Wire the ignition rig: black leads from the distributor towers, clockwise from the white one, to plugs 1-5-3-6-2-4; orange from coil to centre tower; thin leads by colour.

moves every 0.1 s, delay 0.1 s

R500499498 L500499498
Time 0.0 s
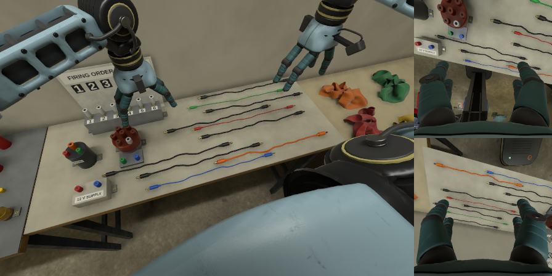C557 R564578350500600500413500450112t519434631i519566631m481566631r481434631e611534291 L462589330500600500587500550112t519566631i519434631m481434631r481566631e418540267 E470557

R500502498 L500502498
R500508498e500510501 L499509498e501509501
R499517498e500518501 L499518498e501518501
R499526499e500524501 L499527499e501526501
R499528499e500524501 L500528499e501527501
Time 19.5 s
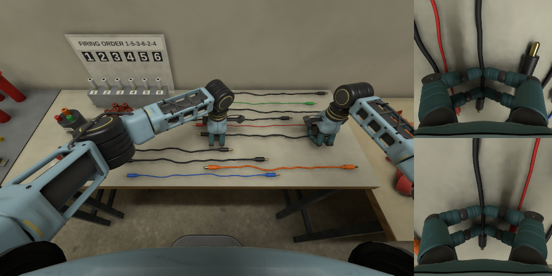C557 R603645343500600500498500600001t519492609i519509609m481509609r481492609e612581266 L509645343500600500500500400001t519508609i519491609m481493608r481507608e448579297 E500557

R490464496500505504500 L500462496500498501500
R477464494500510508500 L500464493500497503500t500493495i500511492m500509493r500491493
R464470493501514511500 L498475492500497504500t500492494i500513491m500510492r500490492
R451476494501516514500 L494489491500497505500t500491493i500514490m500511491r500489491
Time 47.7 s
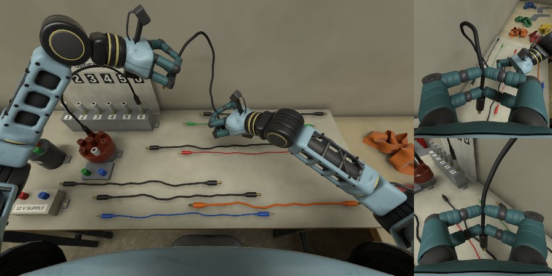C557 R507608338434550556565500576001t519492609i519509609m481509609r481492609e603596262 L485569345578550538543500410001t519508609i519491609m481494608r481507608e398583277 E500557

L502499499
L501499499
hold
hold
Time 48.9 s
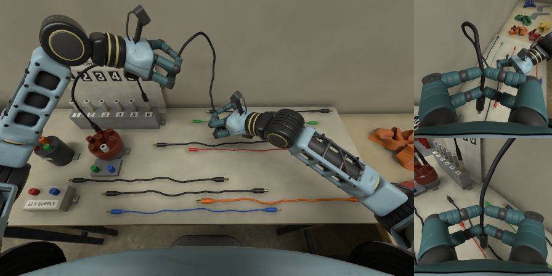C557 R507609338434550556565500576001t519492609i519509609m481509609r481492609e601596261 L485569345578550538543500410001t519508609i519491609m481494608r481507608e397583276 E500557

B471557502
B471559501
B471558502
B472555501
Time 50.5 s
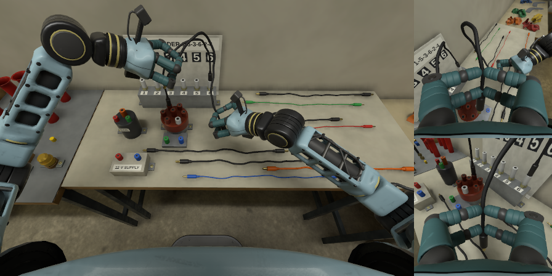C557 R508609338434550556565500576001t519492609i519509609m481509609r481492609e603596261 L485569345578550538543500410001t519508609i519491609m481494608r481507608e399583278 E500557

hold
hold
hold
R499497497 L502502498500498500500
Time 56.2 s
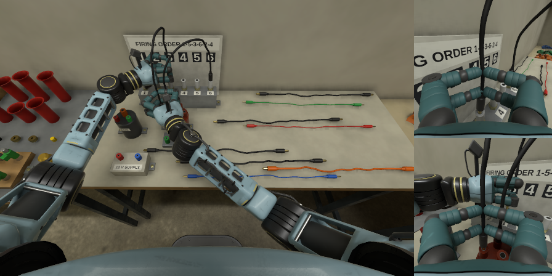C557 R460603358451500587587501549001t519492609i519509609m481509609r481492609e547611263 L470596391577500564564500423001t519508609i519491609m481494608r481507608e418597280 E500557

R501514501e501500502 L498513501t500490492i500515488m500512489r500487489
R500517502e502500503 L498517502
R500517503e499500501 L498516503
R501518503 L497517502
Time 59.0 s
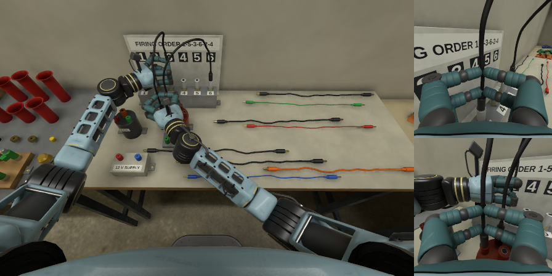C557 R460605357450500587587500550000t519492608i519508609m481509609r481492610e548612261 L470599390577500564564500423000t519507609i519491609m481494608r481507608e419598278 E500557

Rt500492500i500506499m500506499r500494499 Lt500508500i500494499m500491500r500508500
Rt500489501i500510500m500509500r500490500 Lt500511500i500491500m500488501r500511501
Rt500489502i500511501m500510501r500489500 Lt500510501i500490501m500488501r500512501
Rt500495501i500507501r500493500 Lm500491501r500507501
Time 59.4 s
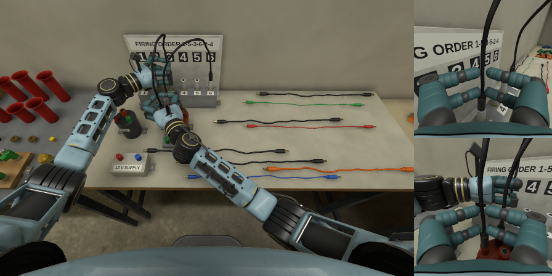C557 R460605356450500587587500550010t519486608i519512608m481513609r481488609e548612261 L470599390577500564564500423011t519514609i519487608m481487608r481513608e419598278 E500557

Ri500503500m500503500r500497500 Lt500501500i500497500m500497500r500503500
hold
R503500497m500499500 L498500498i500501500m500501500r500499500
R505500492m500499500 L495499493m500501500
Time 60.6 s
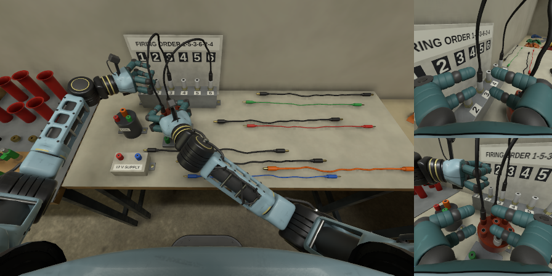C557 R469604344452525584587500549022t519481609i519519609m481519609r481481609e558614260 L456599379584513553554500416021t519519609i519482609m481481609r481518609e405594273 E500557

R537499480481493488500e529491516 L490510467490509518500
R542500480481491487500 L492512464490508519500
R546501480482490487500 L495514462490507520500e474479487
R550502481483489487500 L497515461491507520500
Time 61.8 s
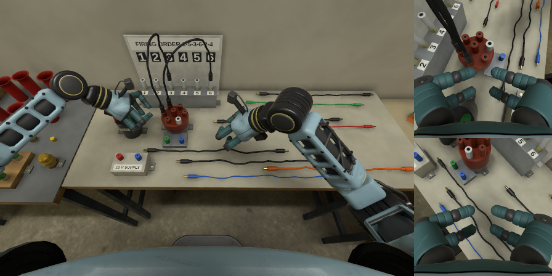C557 R518611326455583534560500580022t519481609i519519609m481519609r481481609e596600265 L456614343564575519528501404021t519519609i519482609m481481609r481518609e386578264 E500557

R566515493492482486500 L529511469496508518500
R565517492493483485500 L531512470496508519500
R565519491493483485500 L533514471496507519500
R564521491494483484500 L535515473496506520500
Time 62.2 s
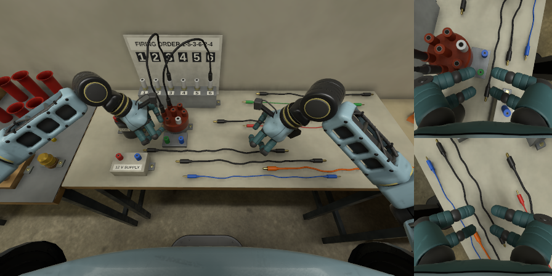C557 R541616324464592517542500591022t519481609i519519609m481519609r481481609e609591260 L465618332547588509518501402021t519519609i519482609m481481609r481518609e389579269 E500557

R563522491495483484500 L537516474497506520500
R562523490496483484500 L539517475498506521500
R559523489496484484500 L540518477498507520500
R555522489497484485500 L540518480499507519500
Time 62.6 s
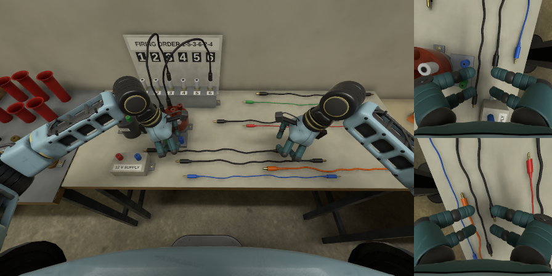C557 R562624320479598505522500597022t519481609i519519609m481519609r481481609e617583255 L477624323525597503511500401021t519519609i519482609m481481609r481518609e400583279 E500557

R547519490498486487500 L536518484499507516500
R538515491499488489500 L530517488500507512500
R527511492500492491500 L521514492500505508500
R518507495500495493500 L512510495500503505500
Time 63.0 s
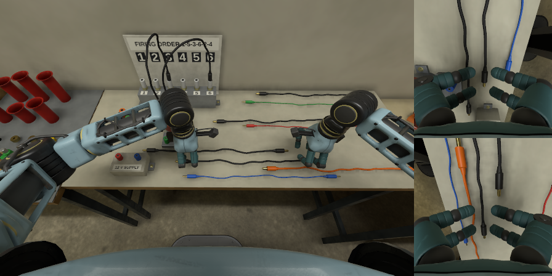C557 R580631317494600500505500600022t519481609i519519609m481519609r481481609e621576250 L489630317505600500502500400021t519519609i519482609m481481609r481518609e416586288 E500557

R510504497500497496500 L505506497
hold
L500501499500500500500
R500499499
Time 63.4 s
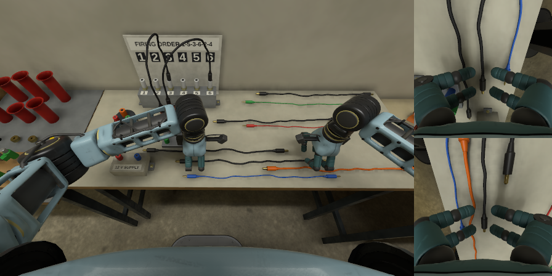C557 R585633316499600500500500600022t519481609i519519609m481519609r481481609e622574249 L492633316500600500500500400021t519519609i519482609m481481609r481518609e421587289 E500557

hold
L499499499
hold
hold
R497500500 L497500499
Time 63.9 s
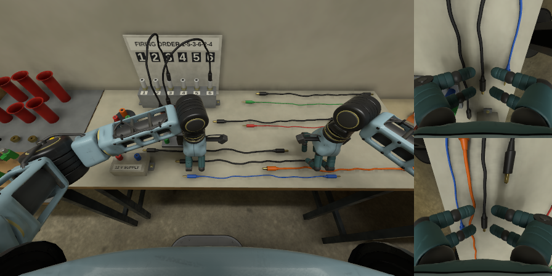C557 R585633316500600500500500600022t519481609i519519609m481519609r481481609e622574249 L492633316500600500500500400021t519519609i519482609m481481609r481518609e421587289 E500557

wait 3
L499499499
hold
Lt500497500i500503500m500504500r500497500
R501502499 L499502499t500498499i500503498m500503498r500497498
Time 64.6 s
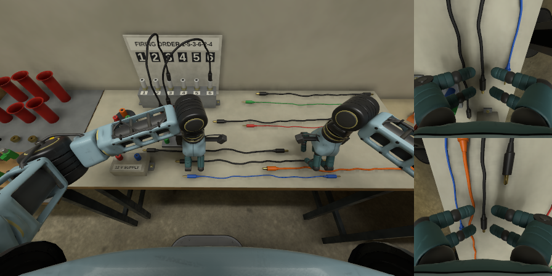C557 R585633316500600500500500600022t519481609i519519609m481519609r481481609e622575249 L492633316500600500500500400020t519518609i519482609m481481609r481518609e420587289 E500557

R503505499500500499500 L499504499t500497500i500503500m500503500r500497500
R507511500 L499506499t500497499i500505498m500505498r500495498
R508516500 L500506499t500499501i500501501m500501501r500499501
R507518500 L500508500e500499501
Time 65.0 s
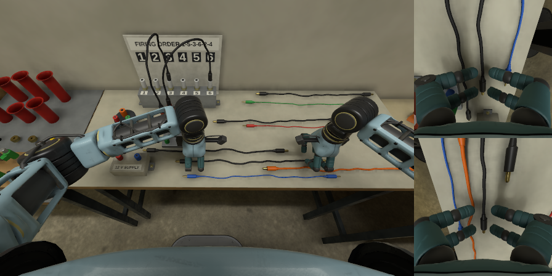C557 R587636316500600500500500600022t519481609i519519609m481519609r481481609e622575249 L492635316500600500500500400012t519515608i519486608m481486608r481514608e420588289 E500557

R504517499 L499509500500500500500
R501513499 L499510500
R499509499 L499511499
R499505502 L499511499
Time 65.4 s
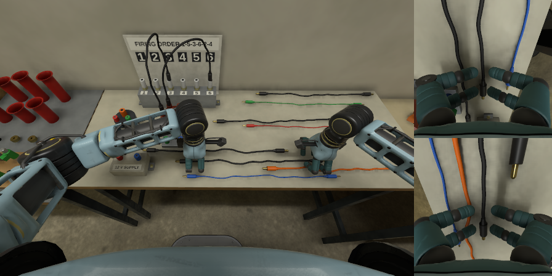C557 R588642316500600500500500600022t519481609i519519609m481519609r481481609e621577248 L492638316500600500500500400014t519515609i519485609m481485609r481514609e420588289 E500557

R499503505 L499510499
R499503507 L499509499
R499503508 L500508499
R499503509 L499507499
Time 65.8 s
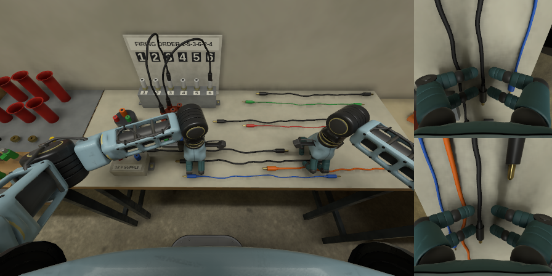C557 R588643318500600500500500600022t519481609i519519609m481519609r481481609e620579249 L492642316500600500500500400014t519515609i519485609m481485609r481515609e421589288 E500557

R499502509 L499506499
R497501505r500501500 L499505499
R495500501
R493500498 L499502499
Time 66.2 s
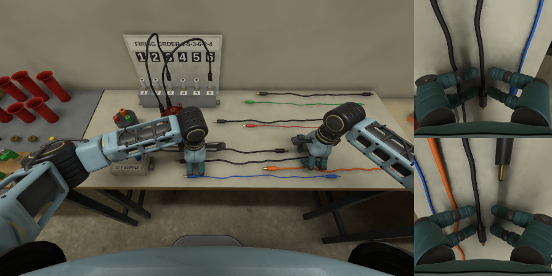C557 R588644321500600500500500600022t519481609i519519609m481519609r481481609e619581251 L492644316500600500500500400014t519515609i519485609m481485609r481515609e421589288 E500557

R492501498 L499502499
R493501499
hold
hold
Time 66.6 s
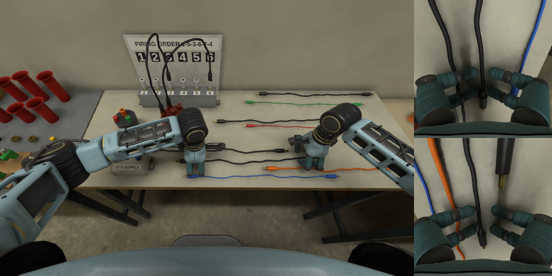C557 R586645321500600500500500600022t519481609i519519609m481519609r481482609e618582252 L492645316500600500500500400014t519515609i519485609m481485609r481515609e421590288 E500557

hold
hold
Rt500501500
hold
L500501499t500500499
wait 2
Lr500501500
Rt500499500 Li500499500
R499499499
Rt500505500i500495500m500495500r500505500 L499500499t500496500i500505500m500505500r500496500
R498500499t500505500 Lt500496501
Rt500505500m500495500r500505500 Lt500496501r500496501
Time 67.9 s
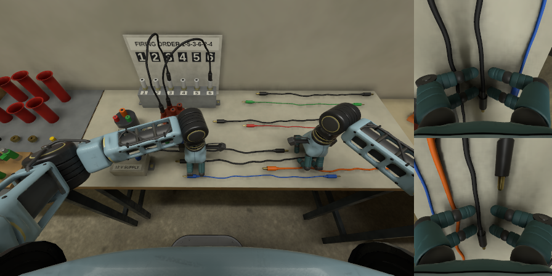C557 R585645321500600500500500600017t519484609i519517609m481516609r481484609e618582252 L492645316500600500500500400010t519513608i519487609m481487609r481513609e421590287 E500557

Rt500505500i500495500m500495500r500505500 Lt500495500i500505500m500505500r500496500
Rt500505500i500495500m500495500r500505500 Lt500495500i500505500m500499500r500501500
Rt500505500i500495500m500495500r500505500 Lt500495500i500505500m500499500r500501500
Rt500505500i500495500m500495500r500505500 Lt500499499i500501499m500501499r500499499
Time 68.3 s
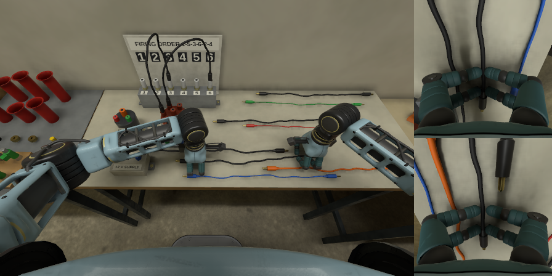C557 R585645321500600500500500600005t519490609i519511609m481511609r481490609e618582252 L492645316500600500500500400002t519509610i519491610m481489609r481512609e421590288 E500557

Rt500505500i500495500m500495500r500505500 Lt500496496i500506495m500507496r500493496
Rt500505500i500495500m500495500r500505500 Lt500493494i500511491m500512492r500488492
Rt500504497i500495496m500494496r500506496 Lt500490492i500514488m500514489r500485489
Rt500508493i500489491m500489491r500511491 L499500500t500493495i500511492m500510493r500489493
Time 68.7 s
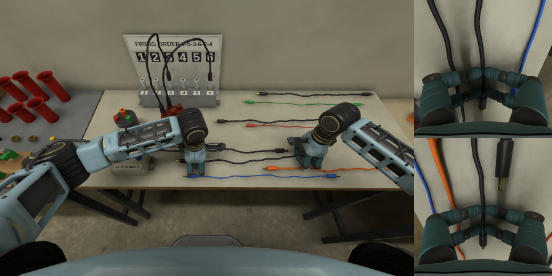C557 R585644321500600500500500600002t519492611i519510611m481509611r481491611e618582253 L492645316500600500500500400001t519509609i519491609m481491608r481510608e421590288 E500557

Rt500511490i500484486m500484486r500516486 Li500510493r500491493
Ri500484487 Li500511492m500510493r500490493
Li500510493
hold
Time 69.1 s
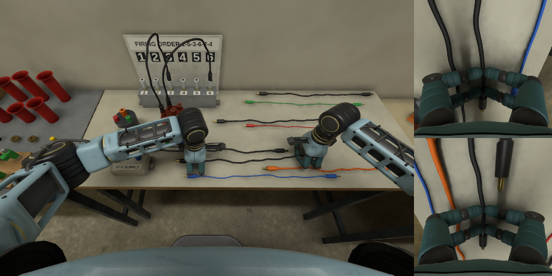C557 R585645321500600500500500600001t519493610i519510610m481509610r481492610e618582252 L492645316500600500500500400001t519509609i519492609m481491608r481510608e421590288 E500557

R499498499 L499499499
R499494499 L499494499
R498485500 L499486499500500499500t500495497i500508495m500507496r500493496
R495472503501502502500 L499474499500501496500i500507496m500506496r500494496
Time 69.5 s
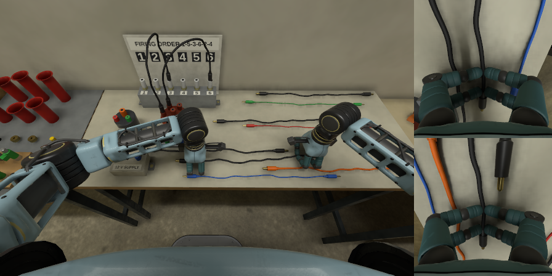C557 R585644321500600500500500600001t519493610i519510610m481509610r481492610e618582252 L492644316500600500500500400001t519509609i519491609m481491609r481510608e421590287 E500557

R489462507501504505500 L498466499500501492500
R479460512501508508500 L496467500500502486500i500507495
R469464517500511511500 L492474502499503481500t500494496i500509494m500508494r500492494
R457471521501514513500 L485482504499503479500t500493495i500510493m500510493r500491493
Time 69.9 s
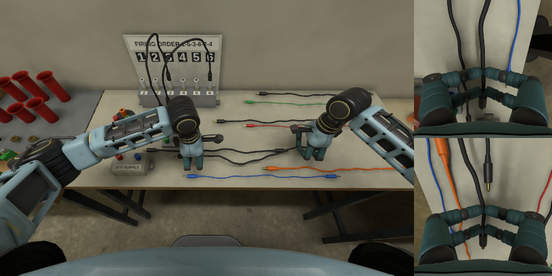C557 R580632324494600501506499600001t519493610i519510610m481509610r481492610e618581254 L492633316511599500498500400001t519509609i519491609m481491609r481510609e416588287 E500557

R449476523502516514500 L478487506499502479500t500493494i500511491m500511492r500489492
R444481523503517515500 L472490508499501480500t500492493i500513490m500512491r500488491
R441483522504517515500 L469492509499500481500t500491493i500514489m500513490r500487490
R440485521505516515500 L468494509500500482500m500513489
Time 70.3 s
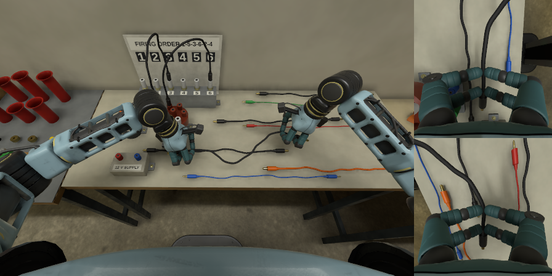C557 R563624332478597505524500597001t519493610i519510610m481509610r481492610e611586262 L485629318535594498496500400001t519509609i519492609m481491609r481510609e404587279 E500557

R440486520506516515500 L467495510500500483500t500492494i500512491m500511491r500489491
R440486520506516514500 L466495510500500484500t500495496i500508495m500507495r500493495
R440487519507516514500 L466493512499499483500t500496497i500507496m500506496r500494496
R441488517508516515500 L466491513499498483500e480488479
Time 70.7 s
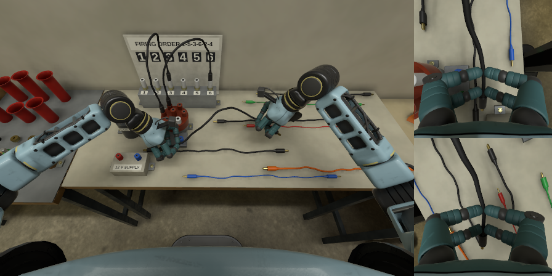C557 R543619340465592517543500590001t519493610i519510610m481509610r481492610e602592269 L474627322553585498496500400001t519509609i519492609m481491609r481510609e393584269 E500557

R442490514509516515500 L467488514500498482500
R445491511511515516500 L469485515500498481500
R448493507512513516500 L471481517500497480500
R453496503513512516500 L474477520500496480500t500494496i500508494m500507494r500492494
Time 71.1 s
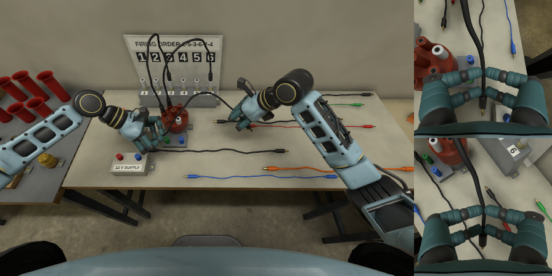C557 R523616346454582533559500581001t519493610i519510610m481509610r481492610e593598271 L464622328571571498498500400001t519509609i519492609m481491609r481510609e387580262 E500557

R457499498514511516500 L476473522500496479500i500509493m500509493r500491493
R463502493515509516500 L480468524501495479500t500493494i500510492m500510492r500490492
R468503489515507516500 L482465527501494479500t500492494i500512491m500511491r500488491
R472503489516505516500 L485462530502492479500t500491493i500513490m500512490r500487490
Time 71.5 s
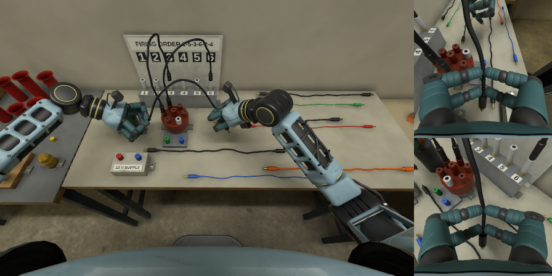C557 R508615346445566551568500573001t519493610i519510610m481509610r481492610e586606265 L456612336586551503503500400001t519509609i519492609m481491609r481510609e386581261 E500557

R476502493516503516500 L486461534502491479500i500513489m500513489
R479500501517501517500e494510477 L487463539502489480500
R483497510516499517500e498504489 L487465545503487482500
R487493520516496516500e504496507 L489469550503485485500
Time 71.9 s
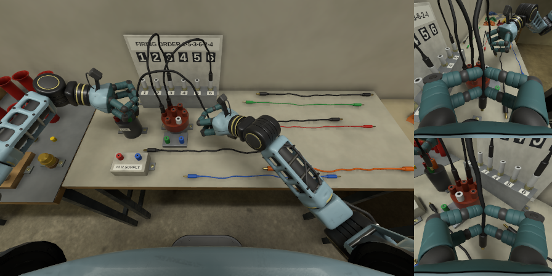C557 R499615345436544564571500571001t519493610i519510610m481509610r481492610e583612255 L450599349595529513514500401001t519509609i519492609m481491609r481510609e389583264 E500557

R489489527514492516500 L492473553503484487500
R488485529513487514500 L496479551503483490500
R487482526510485513500e527458556 L499484545503483492500
R489483521507485510500e522455554 L502490535503484494500
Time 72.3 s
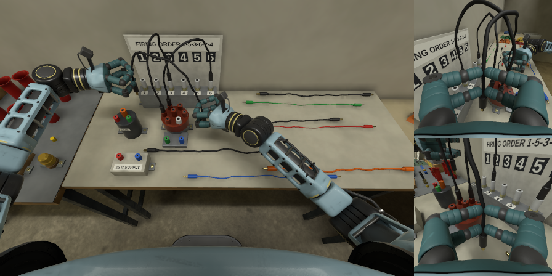C557 R493611353423520561562500578001t519493610i519510610m481509610r481492610e585608261 L447590367594513531532500405001t519509609i519492609m481491609r481510609e396585272 E500557

R492485517504487506500e506470539 L504494526502486495500
R490485514504487505500e487491522 L506497521502488496500
R484481510504483505500 L508498520502487496500
R478479507503480507500 L510500521503487496500
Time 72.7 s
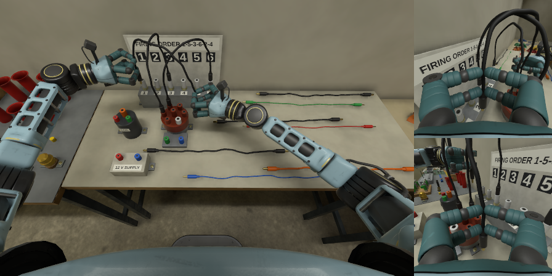C557 R488606359413511548549500587001t519493610i519510610m481509610r481492610e589597275 L448588377589507546546500411001t519509609i519492609m481491609r481510609e399586274 E500557

R476480506503480506500 L511502522503486497500
R475483506502481506500 L512504522503488497500
R475487506502485504500 L514507520502489498500
R476491504501488503500 L514508517501492498500
